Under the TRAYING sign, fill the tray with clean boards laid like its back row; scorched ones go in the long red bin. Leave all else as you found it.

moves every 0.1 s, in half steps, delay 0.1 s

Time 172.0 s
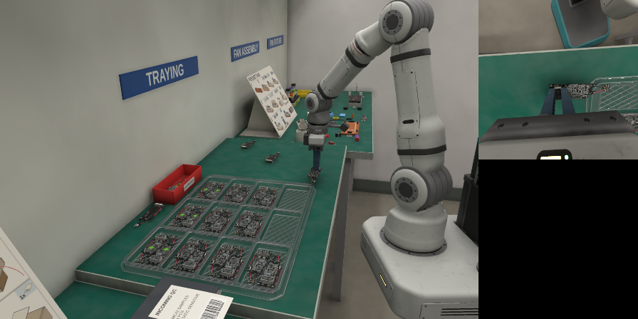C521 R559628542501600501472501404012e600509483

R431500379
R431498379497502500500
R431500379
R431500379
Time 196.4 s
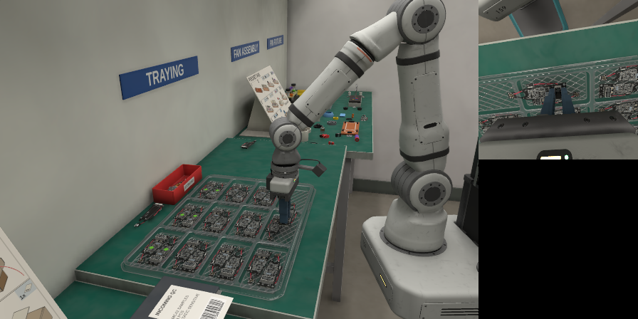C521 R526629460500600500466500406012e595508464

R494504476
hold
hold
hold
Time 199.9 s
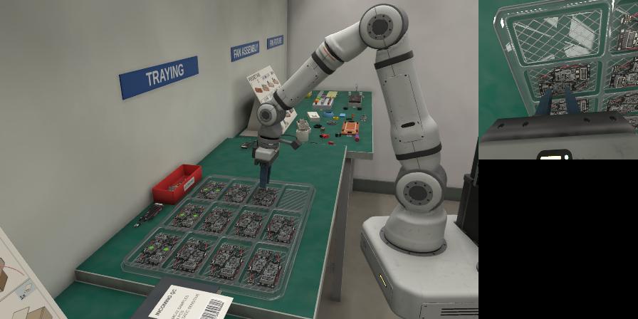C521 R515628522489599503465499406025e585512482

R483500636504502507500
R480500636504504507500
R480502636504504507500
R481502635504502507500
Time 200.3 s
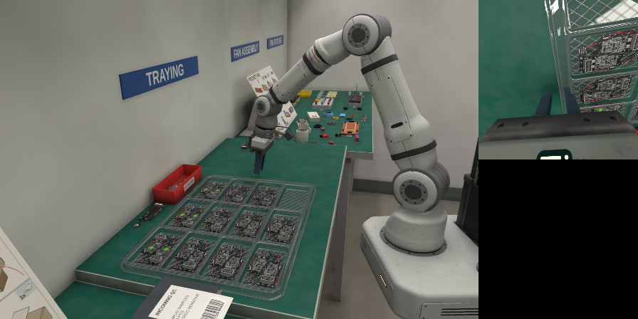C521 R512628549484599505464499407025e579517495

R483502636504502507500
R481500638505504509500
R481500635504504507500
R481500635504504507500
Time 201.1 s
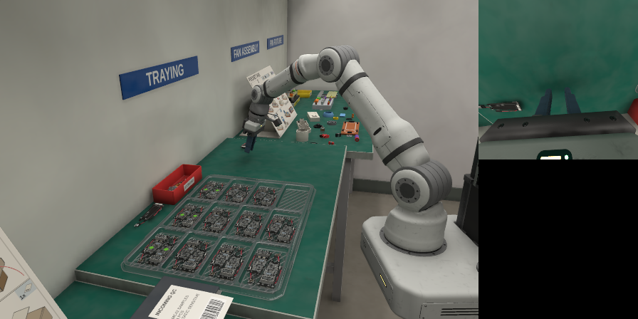C521 R505629604475596510460499408025e570539526

R484504617504502507500
R486506598504502507500
R489508574
R493514552503502503500
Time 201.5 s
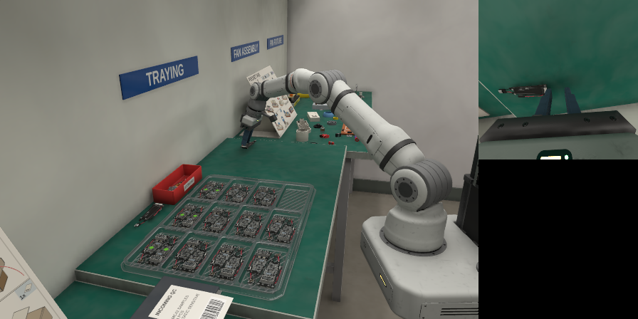C521 R502629627471595513459500409025e567559541

R496514531503502503500
R498506513
hold
hold
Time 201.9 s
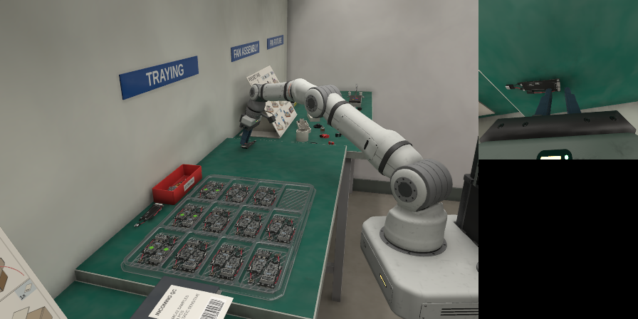C521 R501632634469594514458500409025e566569546

hold
R500500500500500500493
R501504499
R501508499
R503510497
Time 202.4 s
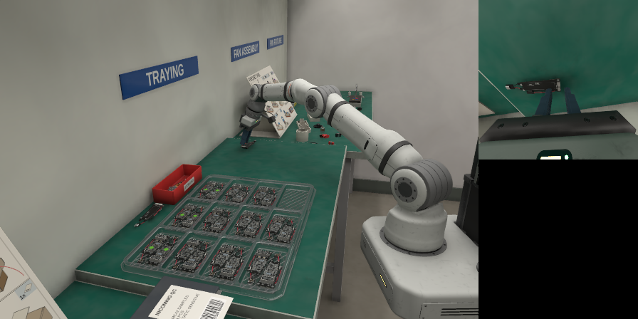C521 R501632634469594514457500409018e566569546

R501512499
R501512499
R500512500
R500512500
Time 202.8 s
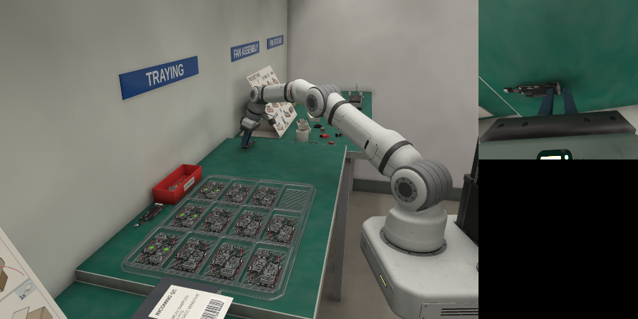C521 R501634634469594515457500410018e566569546

R500512500
R500512500
R500500500
hold
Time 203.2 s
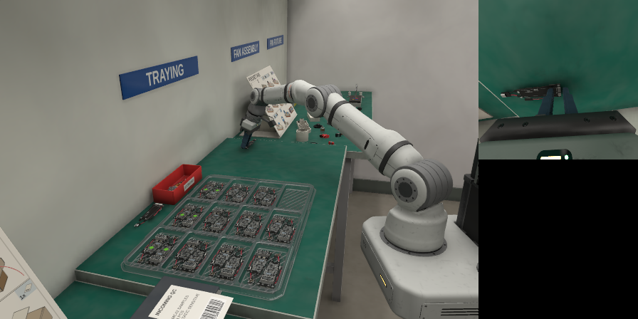C521 R501635634469594515457500410017e566569546

hold
hold
hold
hold
R500498500
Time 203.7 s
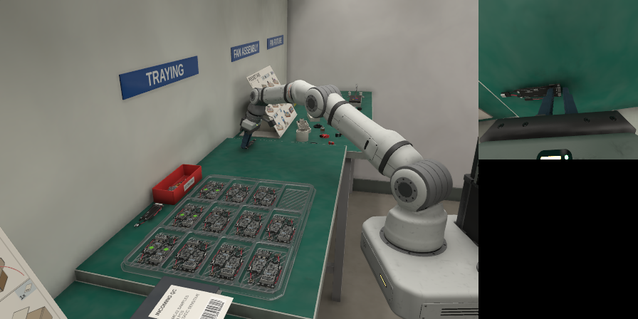C521 R501635634469594515457500410018e566569546

R500496500
hold
hold
hold
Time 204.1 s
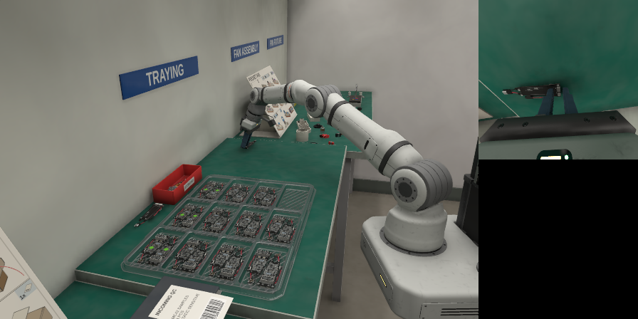C521 R501635634469594514457500410018e566569546

R500498500500500500488
hold
hold
hold
hold
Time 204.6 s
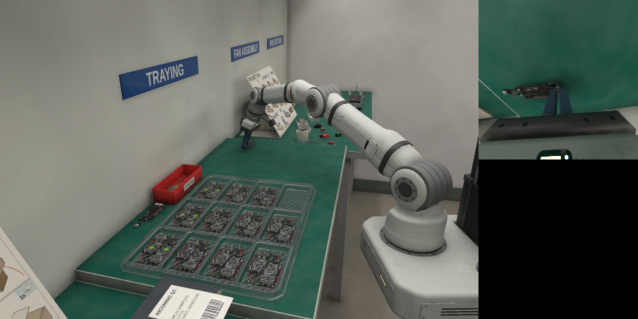C521 R501635634469594515457500410005e566569546

hold
R500498500
R500480500
R503464495
R518466473500504500500
R538484444500508500500
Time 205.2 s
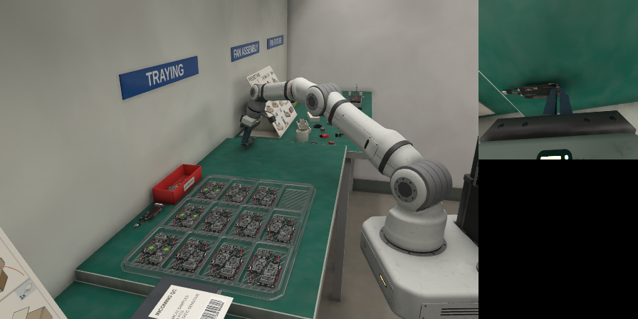C521 R501630633469594515457500410005e566568545

R556496415499514499500
R568498399499518499500
R573500389497520497500
R575500387497522497500
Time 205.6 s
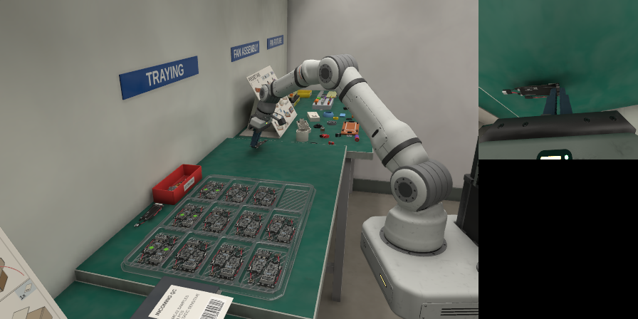C521 R512629617471594518448500415005e573544533

R575502387496524496500
R574502388496526496500
R574502388496526496500
R573502386497524497500
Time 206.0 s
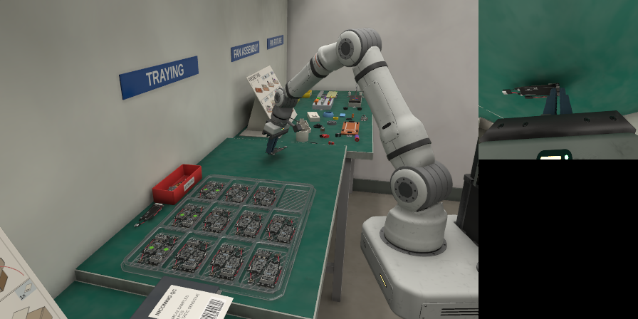C521 R527629594476595521434500425005e582526516

R573502386497524497500
R574502388497524497500
R571502396497522497500
R565504404497518497500
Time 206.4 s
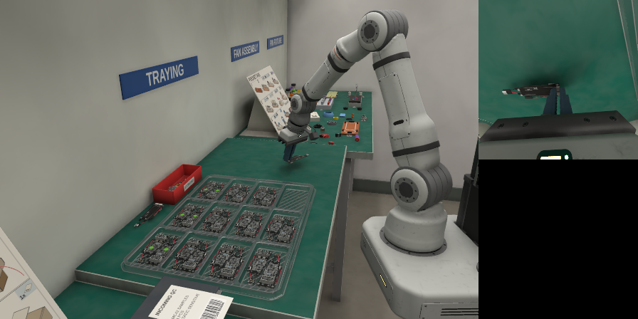C521 R542629572480595524423500437005e591515499

R552510421496514498500
R540516440496510498500
R522522467
R508524488
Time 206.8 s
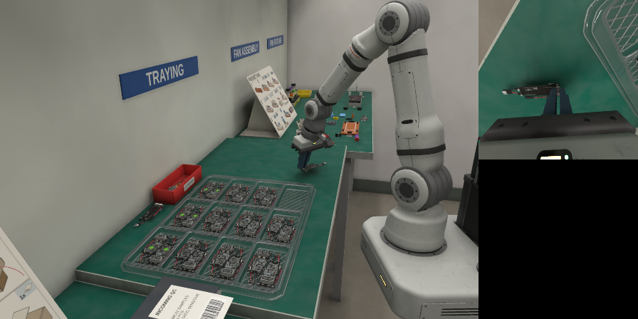C521 R552631557483596524417500444005e598510488

R500518500
hold
R500500500
hold
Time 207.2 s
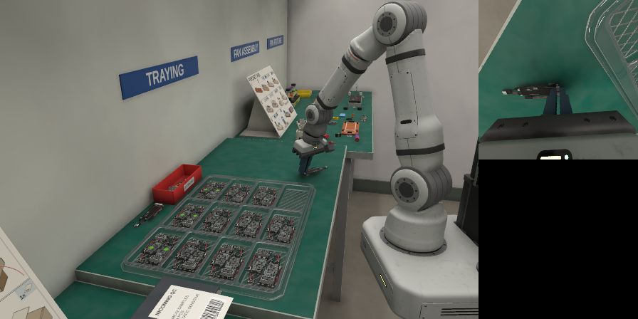C521 R552634557484596524417500444005e597511489

hold
R500500500500500500513
hold
hold
hold
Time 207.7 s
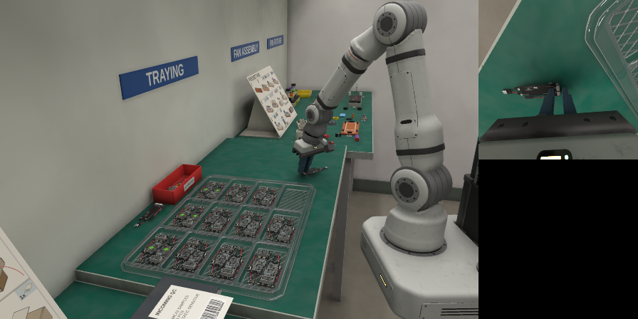C521 R552634557484596524417500444018e597511489

R500498500493500495500
R501496499482502486500
R501492499466502477500
R502492496451500466500
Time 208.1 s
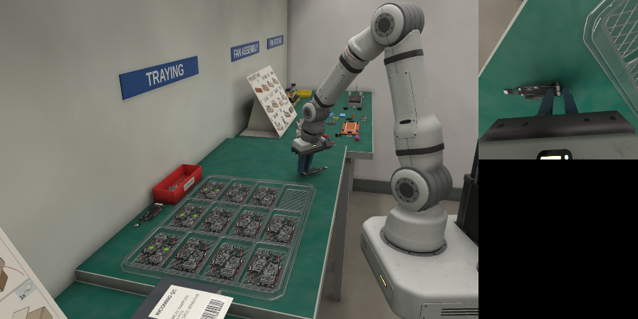C521 R553634556490598516417500445018e596511490

R502492496440500460500
R502492496432500457500
R503492497428500452500
R503494497426500451500
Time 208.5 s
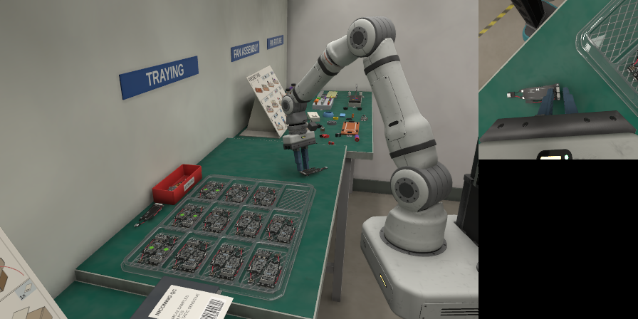C521 R553632556521593469417500445018e583523511

R503498497429500454500
R501500499436500458500
R503500500448500466500
R501502499460500474500
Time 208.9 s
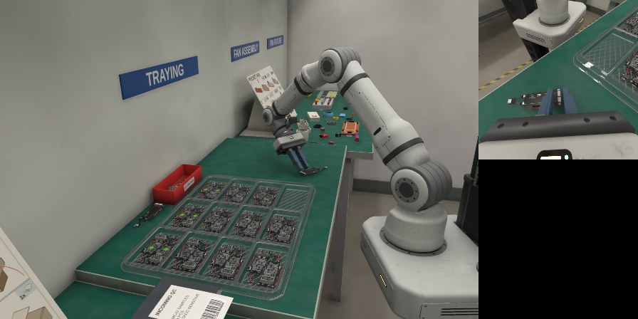C521 R553632556542565436417500445018e572539527

R501502499475500485500
R501502499488500492500
hold
hold
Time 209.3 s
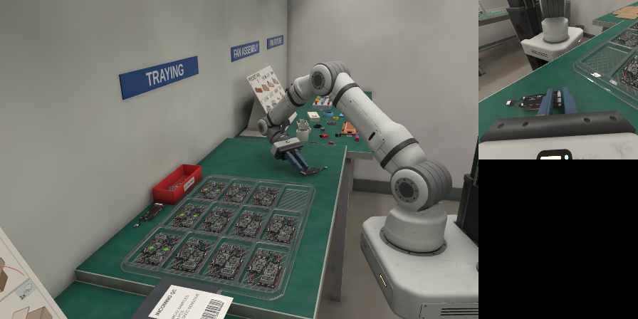C521 R554632555548550428417500445018e568549534

hold
R499502499
R499506499
R499512499500502500500
R500512500
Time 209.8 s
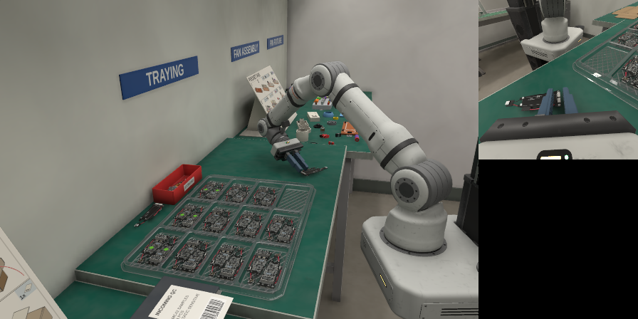C521 R553633555548550428417500445018e567550535

R500512500
R500512500
R500500500
hold
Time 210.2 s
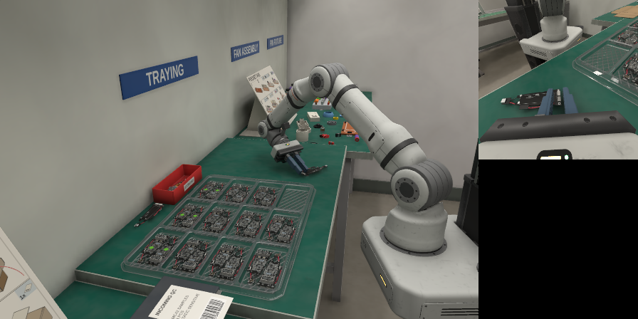C521 R553635555548549427416500445018e567551535

hold
hold
hold
hold
R500498500
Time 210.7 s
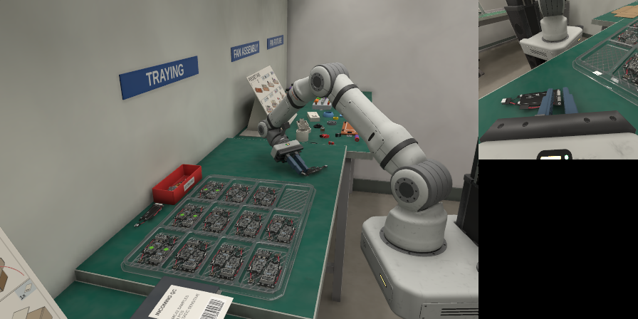C521 R553634555548549427416500445018e567551535

R500496500
hold
hold
hold
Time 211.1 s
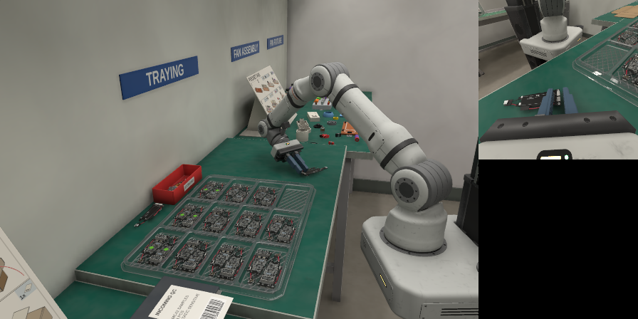C521 R553634555547550427416500445018e567550535

R500500500500500500488
hold
hold
hold
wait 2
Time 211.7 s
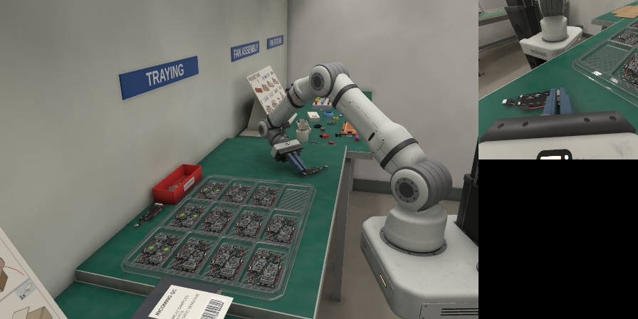C521 R553634555547550427416500445005e567550535

hold
R500500500500500500497
R499496501507500505500
R494488505519500512500
R491480511537500523507
R486480518551498532500
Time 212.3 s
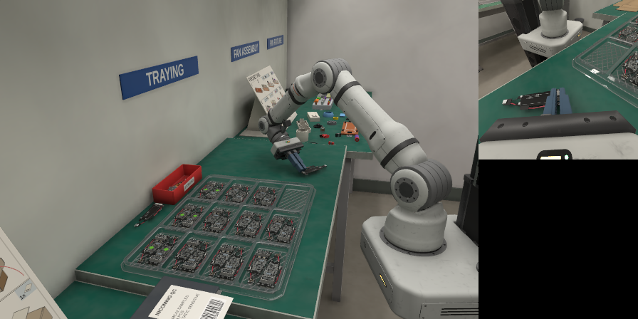C521 R553633556545558432416500445005e568547533

R483484520563498540500
R479486524570498548500
R477490529574500549500
R477496531575500551500
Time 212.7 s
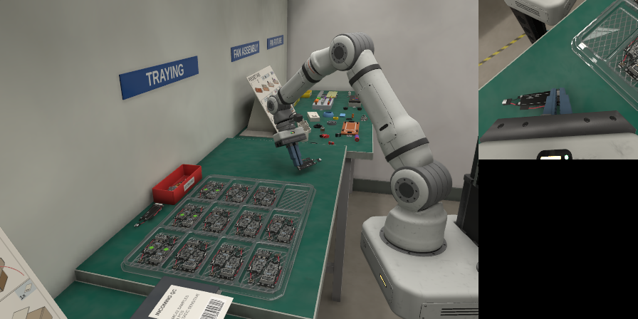C521 R549630560523591466417500444005e578529518

R476502533575500551500
R473506533575498551500
R473510535575498551500
R471516537572500548500
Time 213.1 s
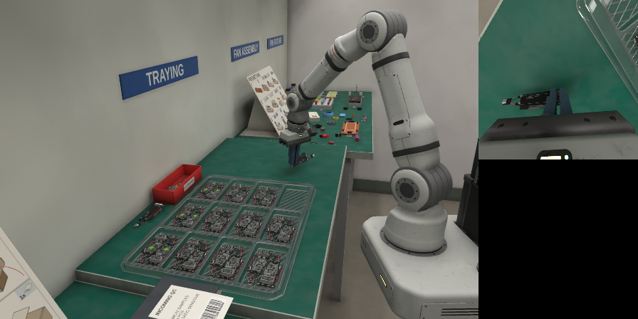C521 R544630567489598516417500444005e590515499

R473518535568500546500
R474520531561500542500
R479518527553500535500
R483518523541500528500
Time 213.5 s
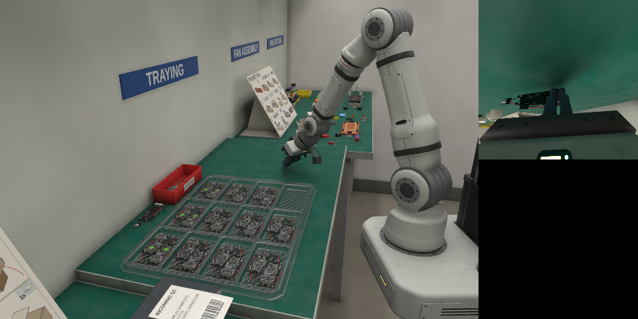C521 R539633573462574556417500444005e592513495

R488516516529500520500
hold
R498502504505500503500
hold
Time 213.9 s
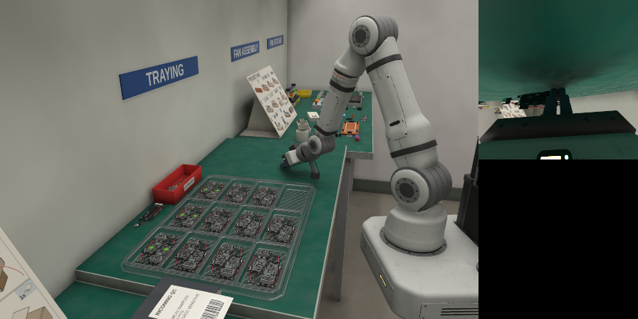C521 R537636576454558567417500444005e587517503

R500500500
R500500500500500500519
hold
R500500500
